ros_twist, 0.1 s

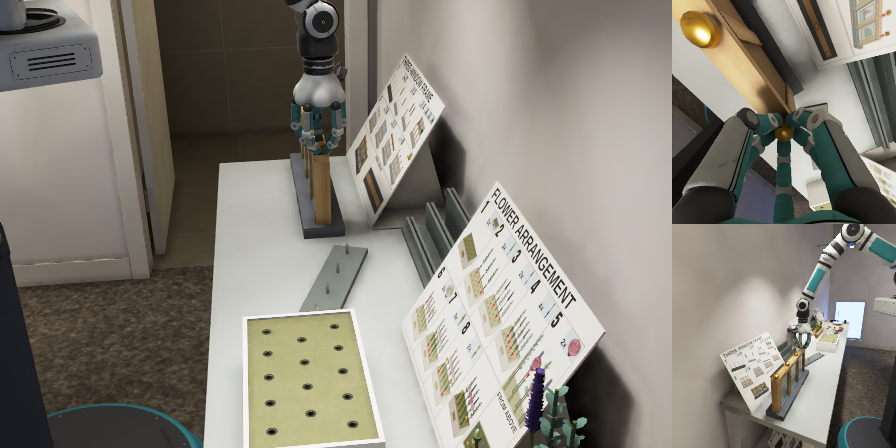R 572 -77 198, 0 0 -100, -31 -95 0, 19, tips 0 -17 147, 17 -6 147, 11 14 147, -11 14 146, -16 -6 147. Base. Camera -77 -1439 784, 40 80 -45, 89 -46 -2

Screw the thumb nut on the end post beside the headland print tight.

twist: {linear: {x: 0.000, y: 0.000, z: 0.000}, angular: {x: 0.00, y: 0.00, z: -1.99}}
gripper: {position: 0.004}
thumb: {thumb_x: 0.000, thumb_y: 0.000, thumb_z: 0.000}
index: {index_x: 0.000, index_y: 0.000, index_z: 0.000}
middle: {middle_x: 0.000, middle_y: 0.000, middle_z: 0.000}
ring: {ring_x: 0.000, ring_y: 0.000, ring_z: 0.000}
little: {little_x: 0.000, little_y: 0.000, little_z: 0.000}
cmd_vel: {linear: {x: 0.000, y: 0.000}, angular: {z: 0.00}}
